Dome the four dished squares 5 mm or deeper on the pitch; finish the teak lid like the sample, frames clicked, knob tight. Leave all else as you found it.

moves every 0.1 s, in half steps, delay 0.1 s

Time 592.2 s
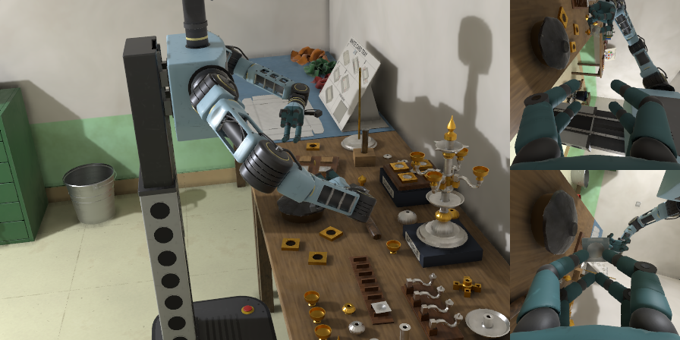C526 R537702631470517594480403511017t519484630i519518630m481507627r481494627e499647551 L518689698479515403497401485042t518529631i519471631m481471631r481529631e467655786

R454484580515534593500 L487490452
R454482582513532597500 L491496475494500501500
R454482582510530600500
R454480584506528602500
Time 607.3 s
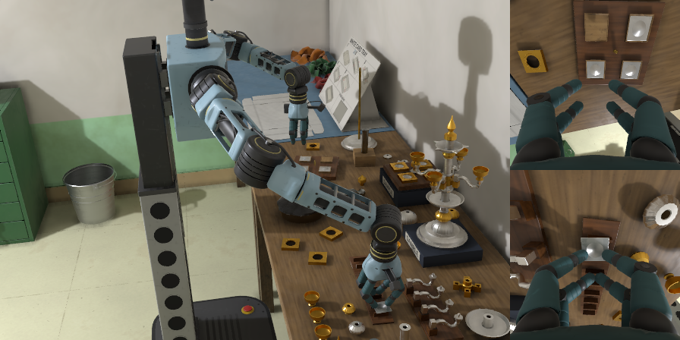C526 R562731539498599513402500482018t519483630i519517630m481507627r481493627e496642548 L528713738500600500482500402036t518526631i519474631m481474631r481526631e473642789

Ri500488496
R498500502t500504498i500493497m500503501r500497501
Rt500497500i500501500m500511503r500489503
Rt500493501i500506501m500516504r500484504
Rt500493501i500508501r500486503
Rt500493502i500509502m500509502r500491502
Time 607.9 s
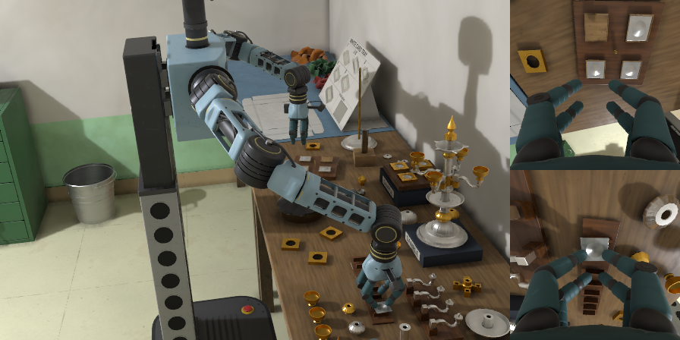C526 R562731539498599513402501482020t519481630i519518630m481515629r481485629e496642548 L528713738500600500482500402036t518526631i519474631m481474631r481526631e473642789

Rt500496501i500507501
Rt500499500i500503500
Rt500501500i500499500
hold
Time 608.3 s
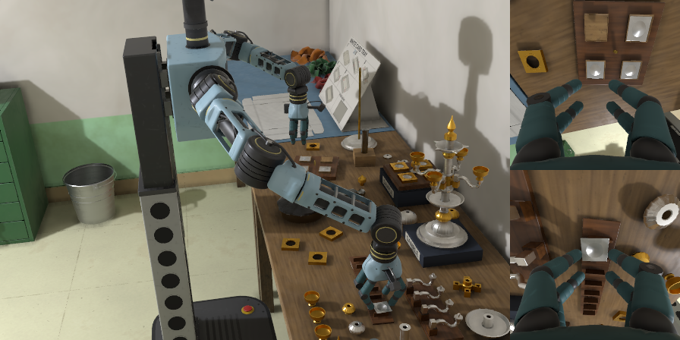C526 R562731539498599514402500482034t519475631i519525631m481524631r481476631e496642548 L528713738500600500482500402036t518526631i519474631m481474631r481526631e473642789

Rt500501500
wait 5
Rt500506500i500495500m500495500r500505500
hold
Rt500501500i500499500m500495500r500505500
Rm500495500r500505500
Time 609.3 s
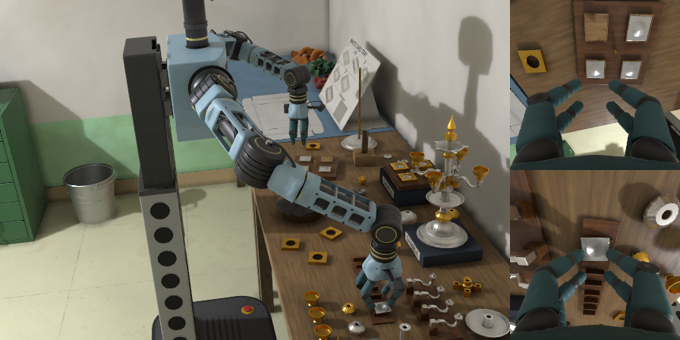C526 R562731539498599514402501482027t519479632i519523632m481520631r481480631e496642548 L528713738500600500482500402036t518526631i519474631m481474631r481526631e473642789

Rm500495500r500505500
Rt500503499i500497499m500498499r500502499
Rt500507498i500491498m500494498r500506498
Rt500507498i500490497m500494497r500506497
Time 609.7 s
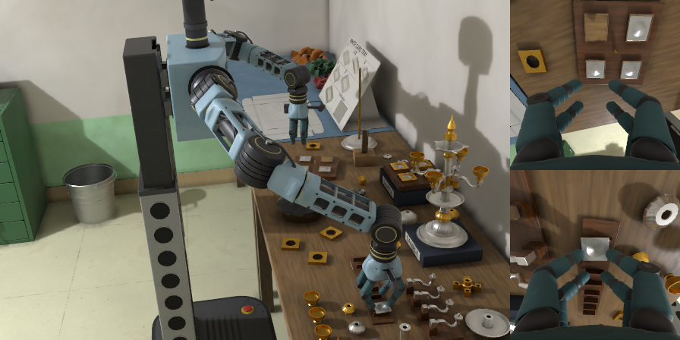C526 R562731539498599514402501482027t519479631i519522631m481516631r481484631e496642548 L528713738500600500482500402036t518526631i519474631m481474631r481526631e473642789

Rt500506499
Rt500505499i500492498m500495498r500505498
Ri500491498m500496499r500504499
Rt500506498i500490497m500495499r500505499
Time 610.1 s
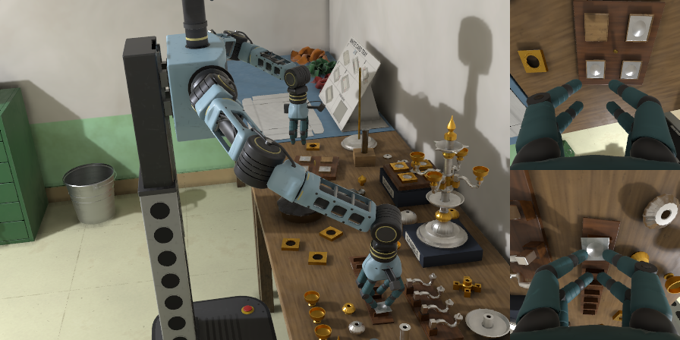C526 R562731539498599513402501482019t519483630i519518630m481510628r481490628e496642548 L528713738500600500482500402036t518526631i519474631m481474631r481526631e473642789

Rt500507497i500488496m500495498r500505498
Rt500508497i500487495m500495498r500505498
Li500499500m500499500r500501500
R498484502 L497494493493502505500t500503500i500497500m500497500r500503500
R497458504502502500500 L495488481484504512500
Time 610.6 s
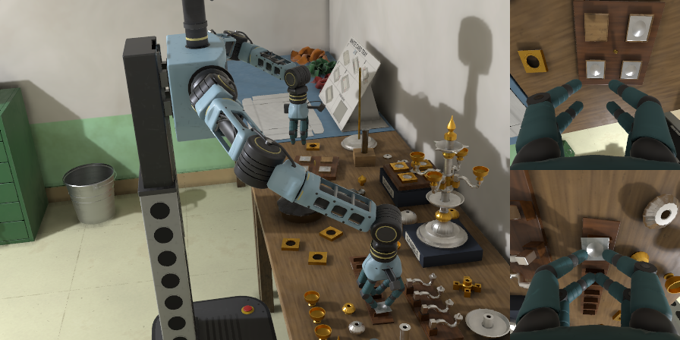C526 R562731539498599513402500482019t519483630i519518630m481507627r481493627e496642548 L528713738500600500482500402036t518526631i519474631m481474631r481526631e473642789

R492422515508516501500t500507498i500489496m500499499r500501499 L491476466469508522500
R485394536515536506500t500504499i500494498m500503501r500497501 L488466454453510530500
R477380559523558509500t500505499i500492498m500502501r500498501 L486460445443512534500m500499500r500501500
R470382581532576515500t500506498i500491497m500499500r500501500 L484458441437512533500
